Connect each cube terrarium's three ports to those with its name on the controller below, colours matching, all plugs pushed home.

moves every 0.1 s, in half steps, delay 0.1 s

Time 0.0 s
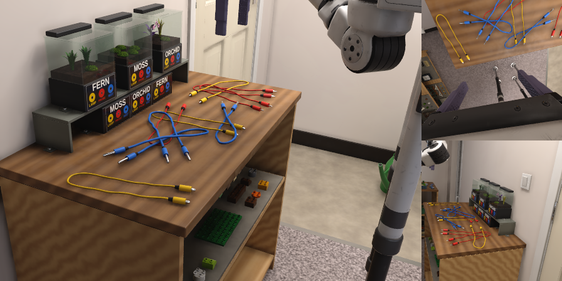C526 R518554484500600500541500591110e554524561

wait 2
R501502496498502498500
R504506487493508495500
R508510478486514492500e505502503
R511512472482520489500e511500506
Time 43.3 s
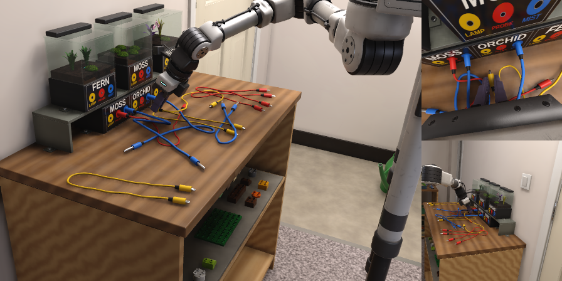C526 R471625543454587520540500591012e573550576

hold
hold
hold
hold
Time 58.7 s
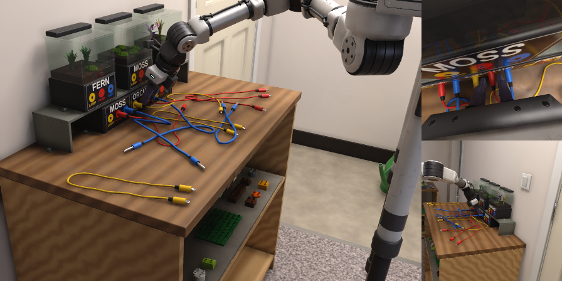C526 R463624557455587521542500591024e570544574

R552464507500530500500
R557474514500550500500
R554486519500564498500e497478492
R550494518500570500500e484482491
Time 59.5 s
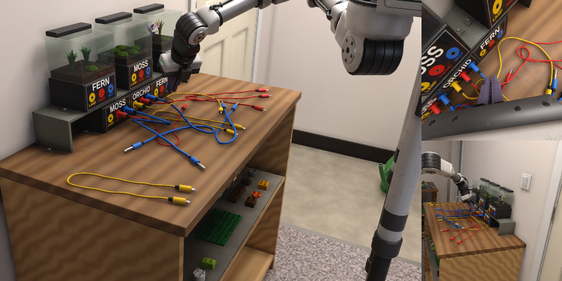C526 R482617562478587544590501544003e572536572

R547512516500568500500e481508497
R543518513500558500500e486514500
R534524508500546500500e490516502
R523526506500528500500
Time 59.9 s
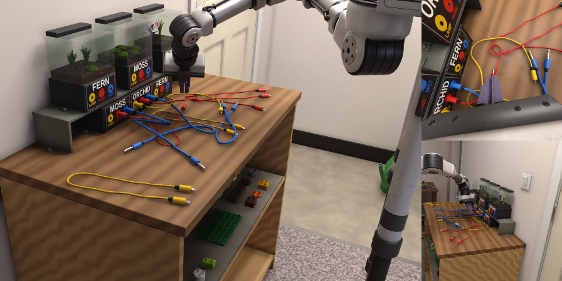C526 R491619565500587549600500499003e568537572

R513524504
R507516503
R502506500500500500500
hold
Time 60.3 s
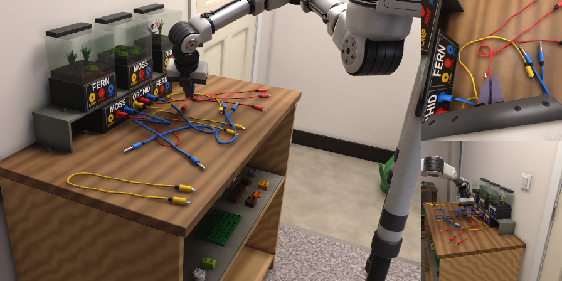C526 R495623566506587549599500487003e568540572

hold
hold
R498510498498500500500
R498522498
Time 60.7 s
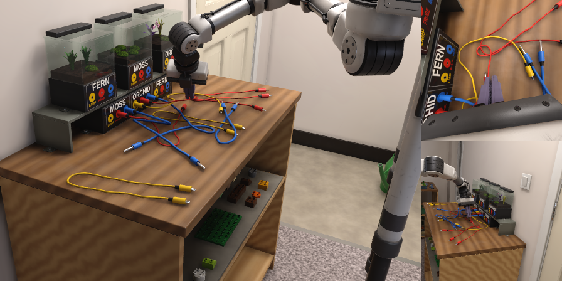C526 R495623566506587549599500487003e568540572

R498528498
R498524498498500500500
R492516499
R484508503
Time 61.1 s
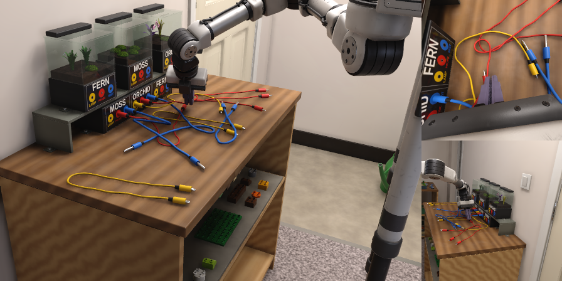C526 R494628566506588547599500486003e567543573

R478500504
R480498503500500500520
R488498502
hold
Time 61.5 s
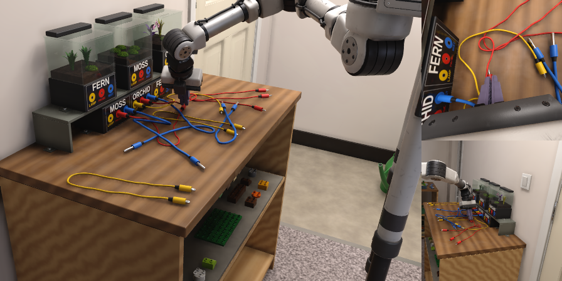C526 R490629566506588547599500486004e564545572

hold
hold
hold
R498510500e493498497
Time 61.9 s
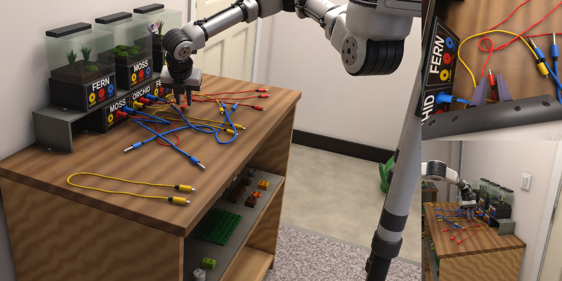C526 R490629566506588547599500486022e564545572

R498520500
R500522500
R500516500
hold
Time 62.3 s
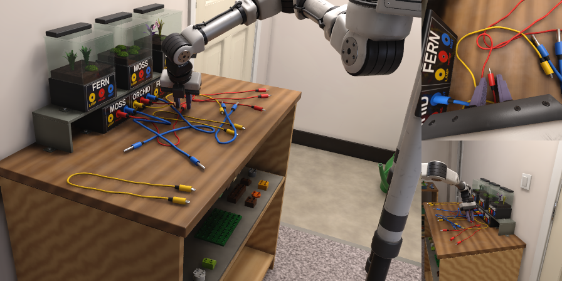C526 R490632566506588547599500487022e563546572

hold
hold
R502500500500500500478
hold
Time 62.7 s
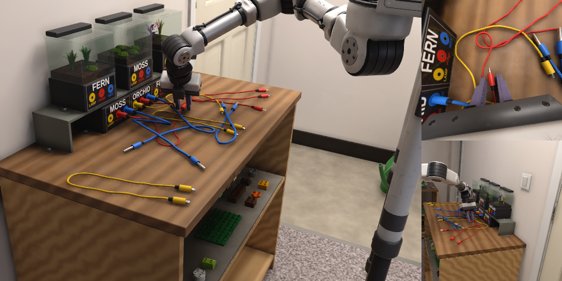C526 R490632566506588547599500486022e563546572

hold
hold
hold
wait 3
R500484500
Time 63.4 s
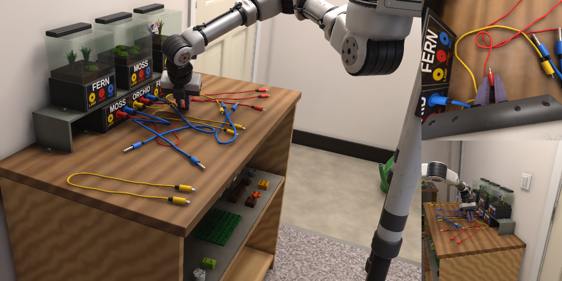C526 R490632566506588547599500486012e563546572

R498466500500498500500
R495446497500484500500
R492438491502466500500e526454497
R491440483502446500500e536450498
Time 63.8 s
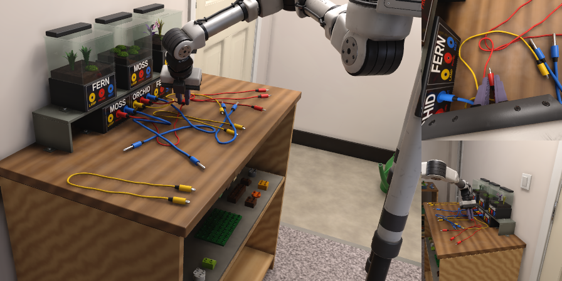C526 R490627566504588547600500490012e565543572

R488448478502434500500e545462502
R485456474500428500500e559494514
R485458470500428500500e557506514
R484460468500428500500e557500510
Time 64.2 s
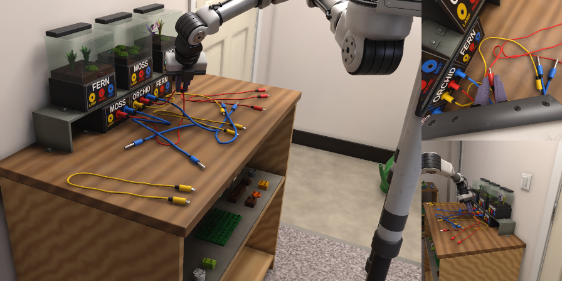C526 R488616562484587546595500532012e573536573

R482460467502428500500e549488504
R480462465500430500500e545490502
R476466466500432500500e537496504
R470474471500442500500e519502503
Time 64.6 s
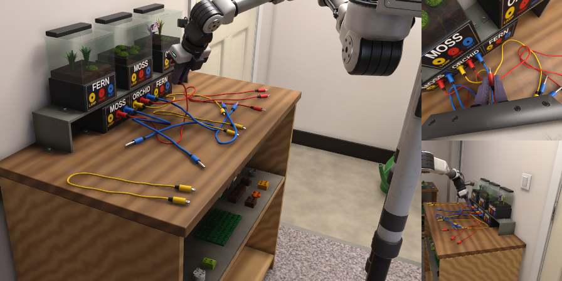C526 R484608555464587534568500573012e584535574

R466484478500456502500e502506502
R466498490500476500500
R472506501500490500500
R479508506
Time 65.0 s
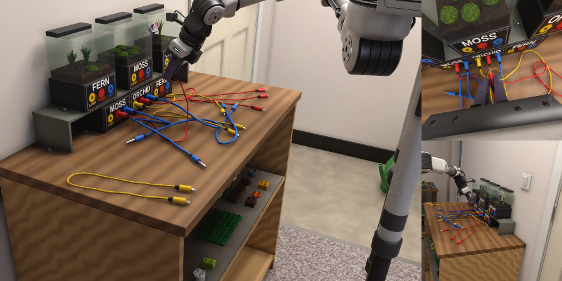C526 R478604551455587521542500591012e585536575

R485504507
hold
hold
R500500500
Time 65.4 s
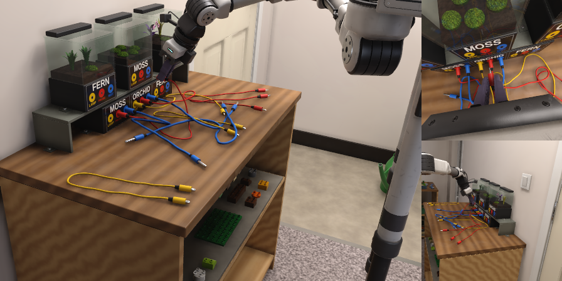C526 R475605552455587521541500591012e582538575

hold
hold
hold
hold
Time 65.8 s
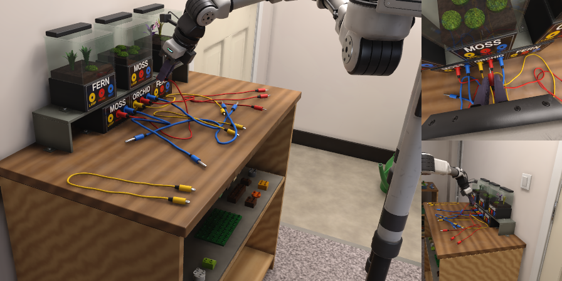C526 R475605552455587521541500591012e582538575

hold
R485498507498498498500
R471498511497496496500
R464498514
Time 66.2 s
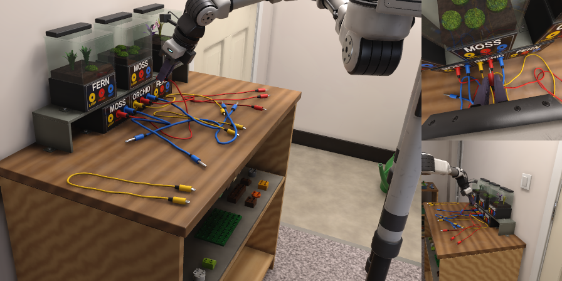C526 R474605552455587520541500591012e582538575

R468500516e475500496
R474498513
R479498510
R483500507
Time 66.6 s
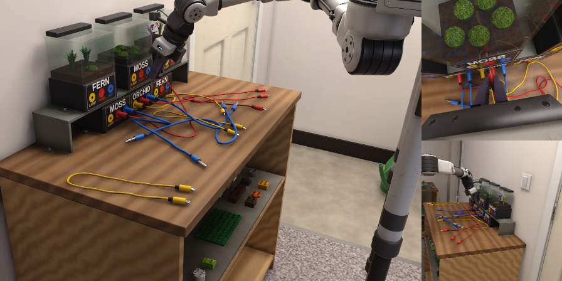C526 R467604555456588519540500592012e577539574

R485500509
R485500509
R481500509
R477500510
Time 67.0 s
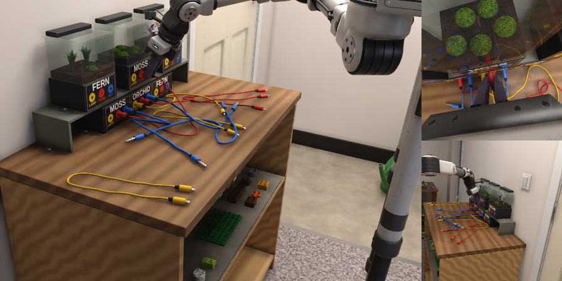C526 R464604556456588519540500592012e574540574

R475500510
R477500510
hold
R492500503
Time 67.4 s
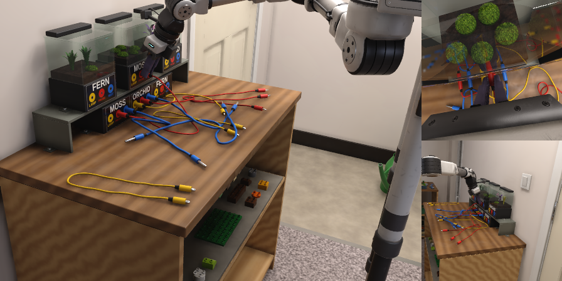C526 R462605557458589519540500592012e572540573

R498500500
R500500500
hold
hold
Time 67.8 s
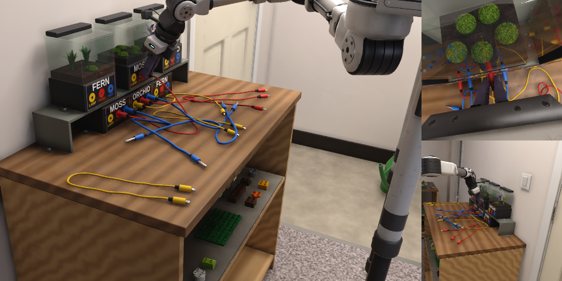C526 R462605557456588519540500592012e573541574

R500500500500500502513
hold
hold
hold
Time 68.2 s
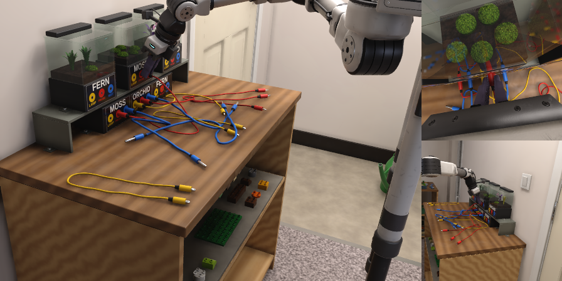C526 R462605557456588519540500592013e573541574

hold
R500500500
R500498500e502490498
R508484497
R519472495
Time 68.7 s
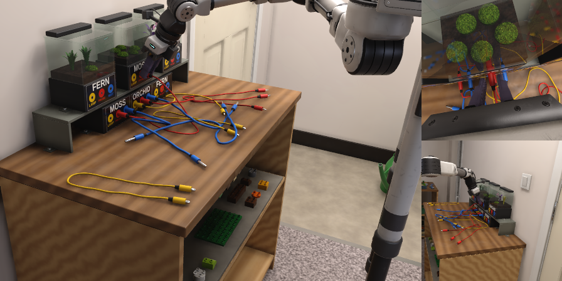C526 R462604557455587519540500592025e573540574

R549464500500506498500
R575468509500514498500
R593482520500528500500e574488505
R596496524500542500500e568504508
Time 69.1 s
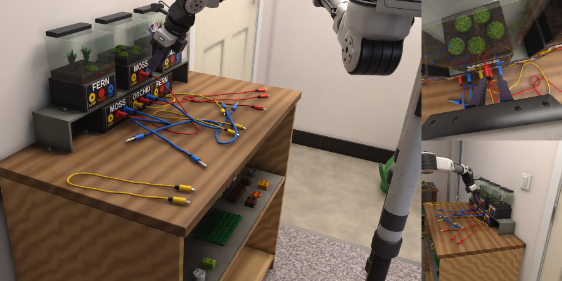C526 R471598557457588521544500590025e581536574

R596508526500550498500
R594514528500552498500
R590524529500554498500
R588534527498554498500e538492495
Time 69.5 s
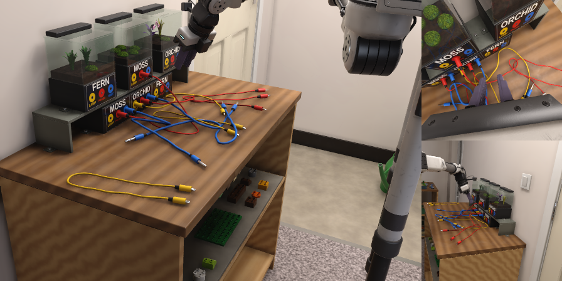C526 R490599563466588533569500572025e594535575

R583544524498554498500e528500497
R581548522500552500500e526508499
R576554519500552500500e517518503
R570560518500548498500e515520505
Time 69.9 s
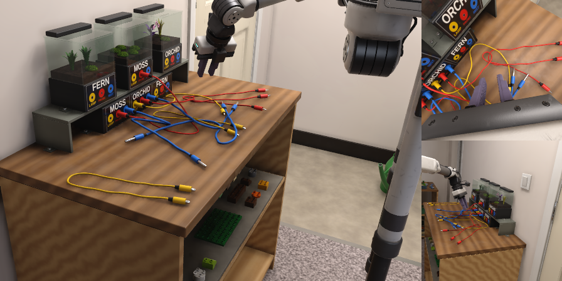C526 R507607568480588542591500542025e601536575

R557562514498538498500e511526506
R543560511500524500500e511526506
R525548506500512500500
R513536502
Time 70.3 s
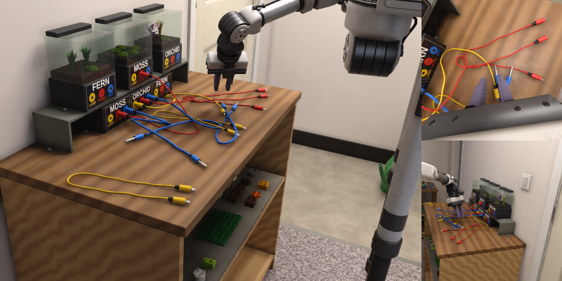C526 R519619571492589545599500516025e603540576

R504520501500502500500
hold
hold
hold
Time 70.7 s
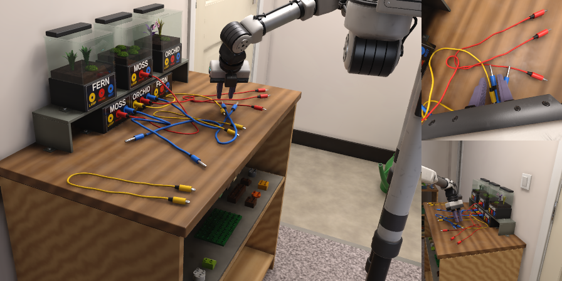C526 R521624572493589546599500514025e604543577

R501502508503498483500
R505506519506498466500
R507508527511496447500
R508510533512496441500
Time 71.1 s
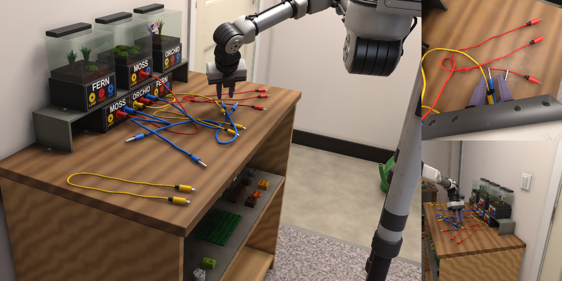C526 R521625574506587549598485515025e598542577

R507506527511498447500e401492491
R505504519510498464500
R500508510507498481500
R496514503
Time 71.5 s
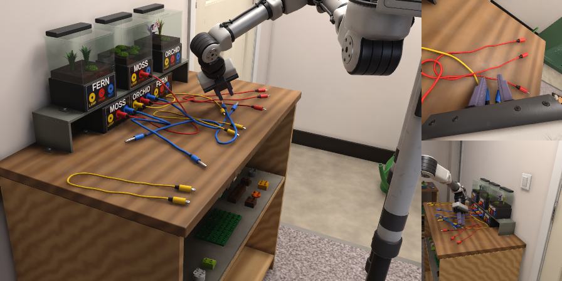C526 R522626579531577556588454514025e580540575

R492516499
R492512499
R489510498
R487508498
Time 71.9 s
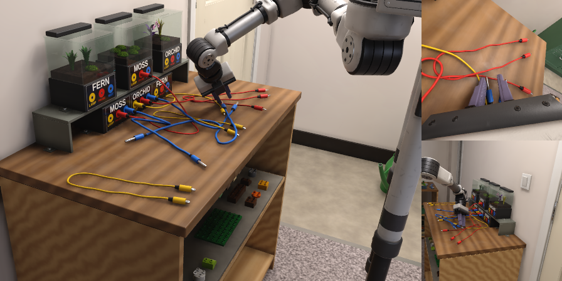C526 R521629579532576556587453514025e577542575

R483506497
R483504497499500504500
R491506497496500521500
R500508498493500542500e575496511
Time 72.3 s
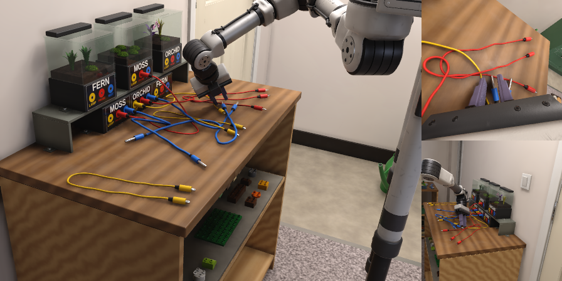C526 R518630578531577556588455514024e574544575

R508508499493500550500
R508508497493500550500
R508510488496500545500
R507508481501500538496
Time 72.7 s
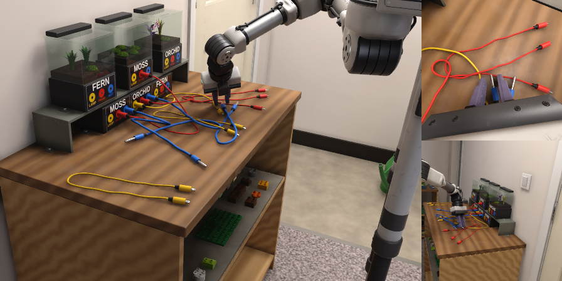C526 R519631578504586551598486516025e591544577

R508506474502500522500
R508502474501500508495e508500499
R504500477
R503500483500500500500
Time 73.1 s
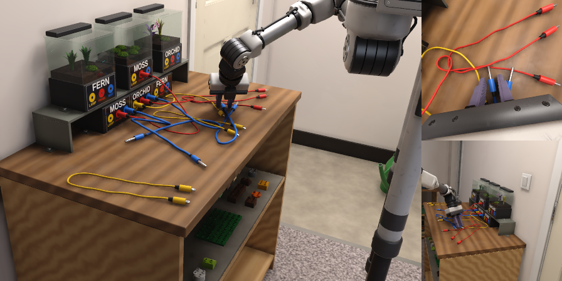C526 R520632573492585552599500516020e600547578

R500500490500500500480
hold
R500500500
hold
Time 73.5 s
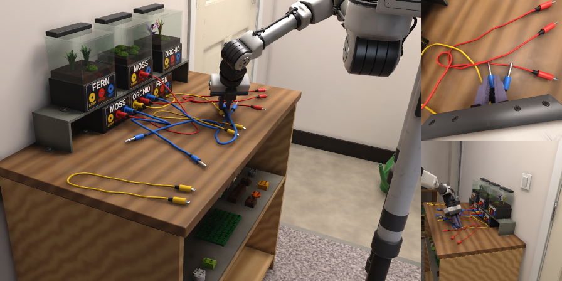C526 R521632571492585552599500516012e599547578

hold
hold
R500482500
R498460500500498500500
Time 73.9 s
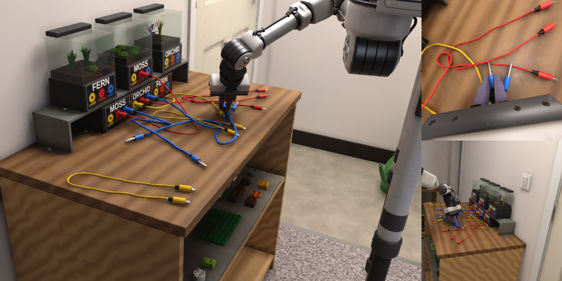C526 R521632571492585552599500516012e600547578

R492432503498488500500e524452488
R485414509498476500500e533440480
R472408515498462500500
R459416519498450500500e550478485
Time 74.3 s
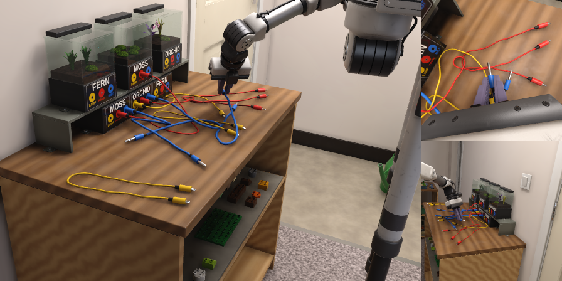C526 R519618572486585550597500526012e604539576

R448426527498442498500e546508494
R441442533500442498500
R436480538500442500500
R434522538500440500500
